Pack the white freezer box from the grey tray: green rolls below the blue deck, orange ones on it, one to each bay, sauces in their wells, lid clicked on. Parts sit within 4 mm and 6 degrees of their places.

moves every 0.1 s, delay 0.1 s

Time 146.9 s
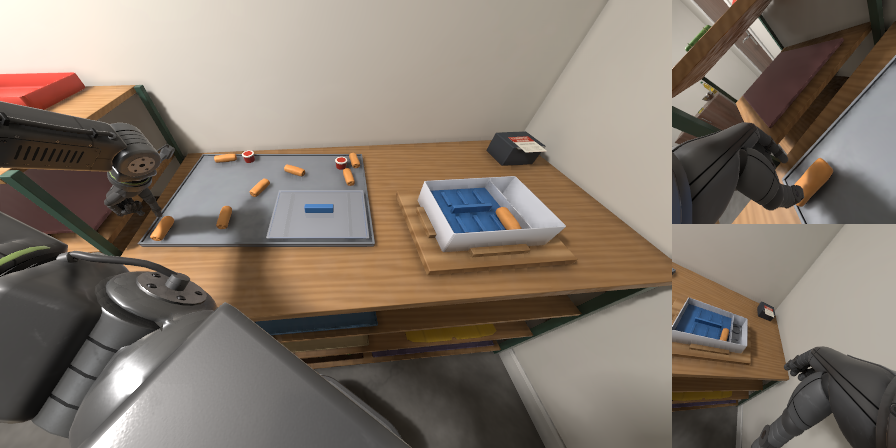C548 R613524259500600500554500584081t513490603i518589604m503590605r489590602l476588586e589503168 L384602345502600499600498491020t512483605i512438605m505464562r492466555l482467550e395516281 E533548

L500509499501493501500e505499513
hold
L500503499
hold
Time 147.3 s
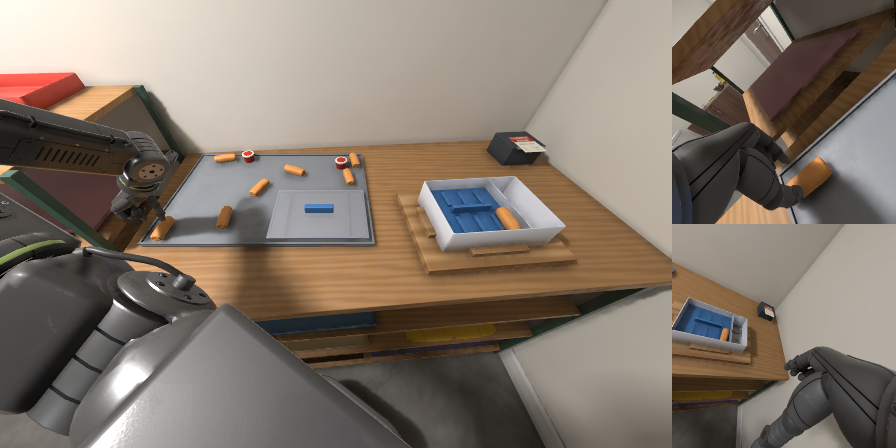C548 R613524259500600500554500584081t513490603i518589604m503590605r489590602l476588586e589503168 L384605345500600500600500500020t512483605i512438605m505464562r492466555l482467550e396515285 E533548

hold
L500501499
L501508500t500502500i500498500
L502516500500500501500
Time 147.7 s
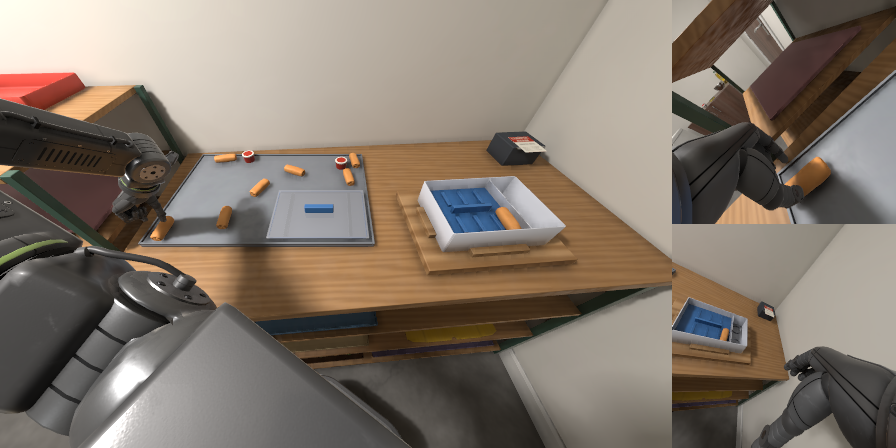C548 R613524259500600500554500584081t513490603i518589604m503590605r489590602l476588586e589503169 L384606345500600500600500500020t512483605i512438605m505464562r492466555l482467550e396515286 E533548

L502521500i500498500
L501521500
L501515500
hold
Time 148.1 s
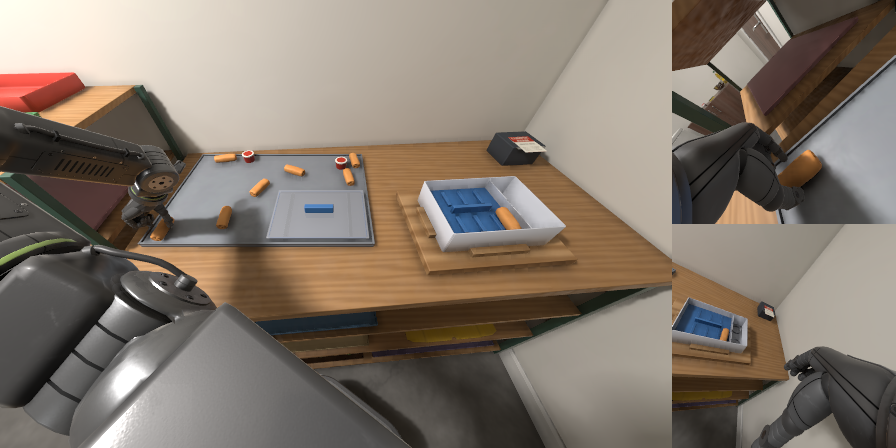C548 R613524259500600500554500584081t513490603i518589604m503590605r489590602l476588586e589503168 L385613345500600500600500500022t512485605i512436606m505463562r492466555l482467550e396519289 E533548

hold
hold
hold
Lt500493500i500506500
Lt500487500i500512500
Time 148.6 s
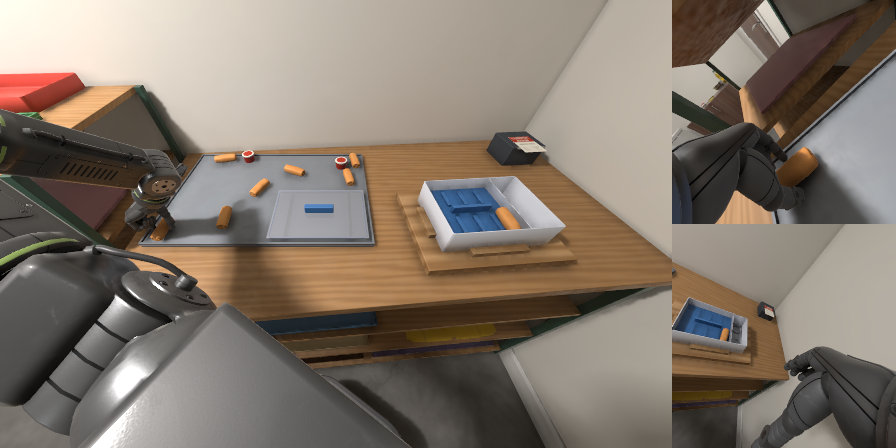C548 R613524259500600500554500584081t513490603i518589604m503590605r489590602l476588586e589503169 L385614345500600500600500500022t512485605i512436606m505463562r492466555l482467550e395520290 E533548

Lt500488500i500513500
Lt501496499i501504499l500500499
Lt501491497i502508497m500500498r500500498l500500498
Lt501488496i502512496m500500497
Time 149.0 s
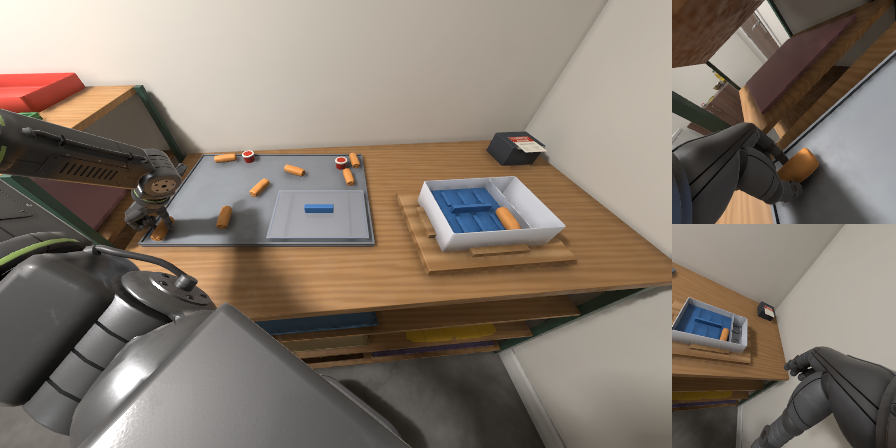C548 R613524259500600500554500584081t513490603i518589604m503590605r489590602l476588586e589503169 L385614345500600500600500500014t512479605i512442606m505463562r492466555l482467550e395520290 E533548

L500493499500501499500r500500497l501500498
L500483499500504499500t501486496i502513496m500500497l501500498
L502473499500509498500r500500498
L506469499500516496500m500500497r500500498l500500498
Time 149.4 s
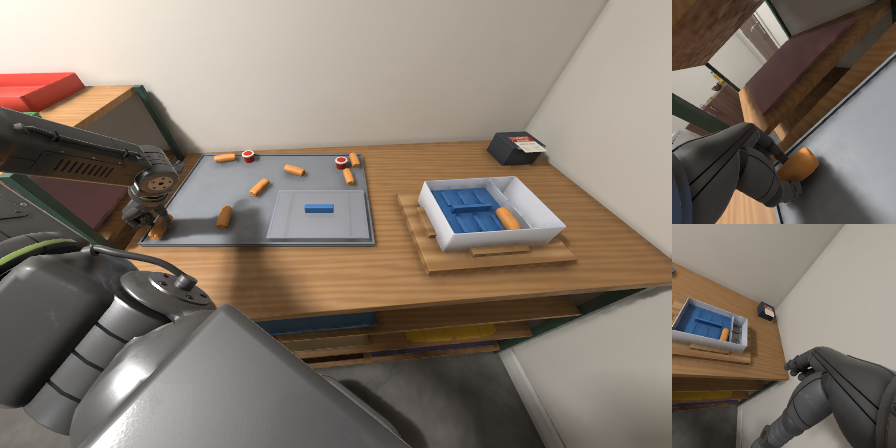C548 R613524259500600500554500584081t513490603i518589604m503590605r489590602l476588586e589503168 L385611345500600500600500498012t513478605i513442605m506463558r492466552l483467547e396519289 E533548

L512468500500521495500
L518470500500523494500i501513497m500500497r499500498l500500498
L525472501500524494500
L531474502500524494500
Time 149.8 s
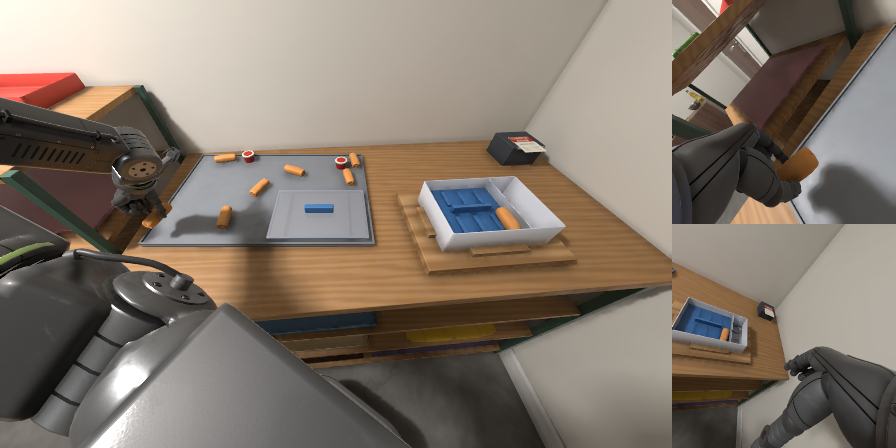C548 R613524259500600500554500584081t513490603i518589604m503590605r489590602l476588586e589503169 L389601345506600499597494475012t513478604i513442605m506463555r492467549l482467545e397512281 E533548

L535476503500524494500t501487497m500499498r500499499l500499499
L536478503500525495500
L537480503500525494500e492506482
L538482503500525494500e489511484
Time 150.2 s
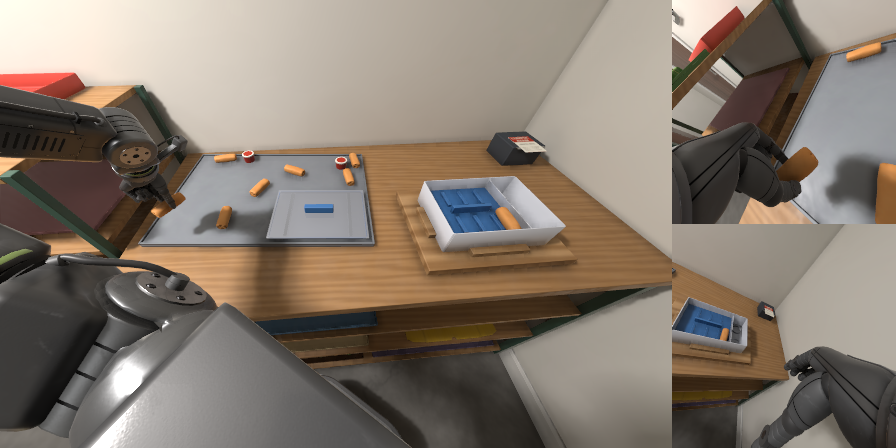C548 R613524259500600500554500584081t513490603i518589604m503590605r489590602l476588586e589503169 L401593346511599496585489449013t513478605i513442605m506462553r492466548l482466544e398509273 E533548

L538484503500524494500r500499499l500499499e490512488
L538485503500524494500
L539487503500524494500
L540489503500525494500
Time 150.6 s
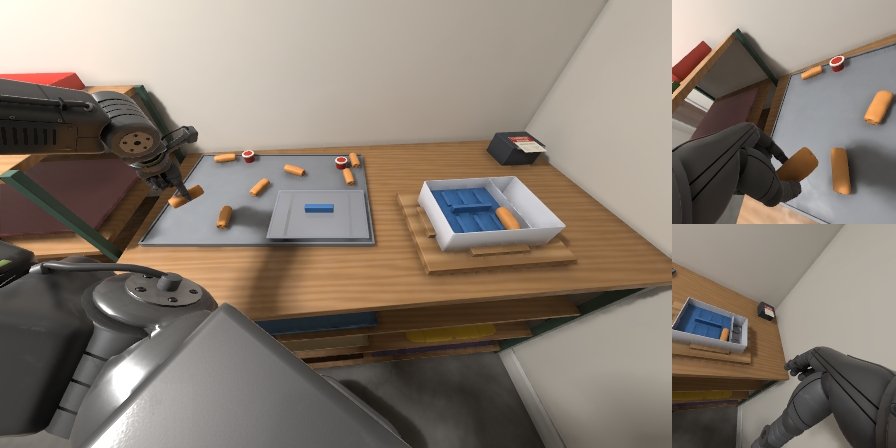C548 R613524259500600500554500584081t513490603i518589604m503590605r489590602l476588586e589503169 L414588348516598493567484428013t513478605i513442605m506462553r492465548l482465543e395512269 E533548

L540492503501525495500
L540494503501525495500r500499499
L541496503501525495500
L542498504501525495500
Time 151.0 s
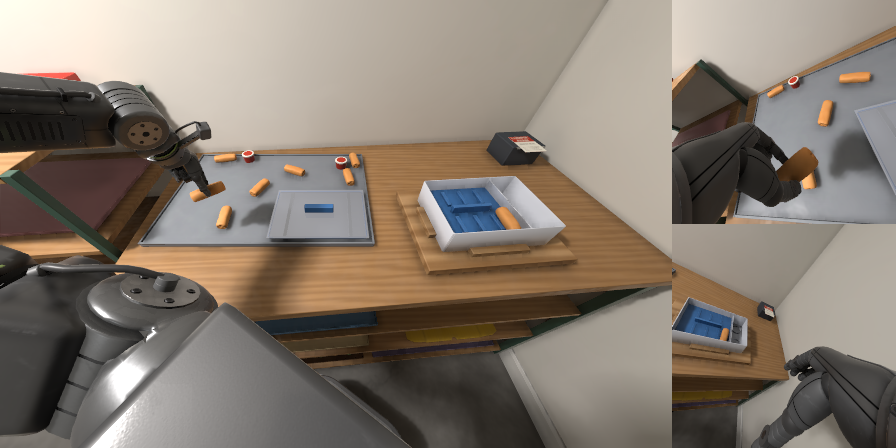C548 R613524259500600500554500584081t513490603i518589604m503590605r489590602l476588586e589503169 L427585349518598488543481412013t513478605i513442605m506462553r492464547l482465543e393515270 E533548

L543499503501524495500
L544499504502524495500
L545499503502524496500
L545499503502525496500
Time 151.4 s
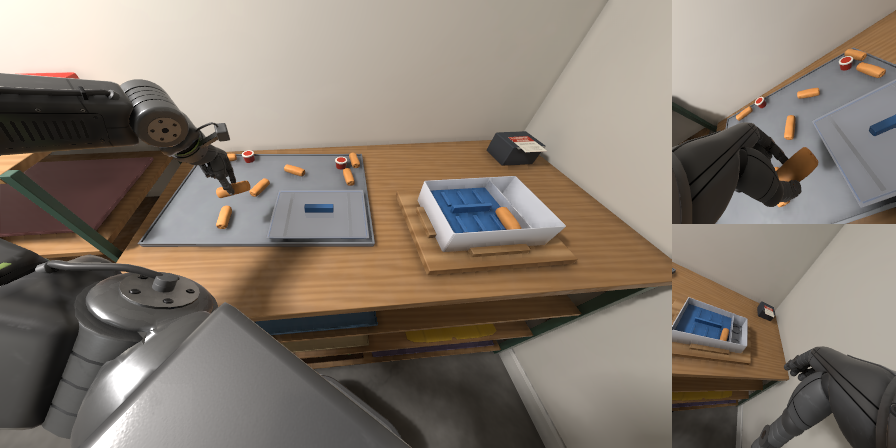C548 R613524259500600500554500584081t513490603i518589604m503590605r489590602l476588586e589503169 L441585350519597484516481403013t513478605i513442605m506462553r492464547l482465543e391519275 E533548

L546499503502525497500
L548499504502525497500
L549499504502525497500
L550500504502525497500
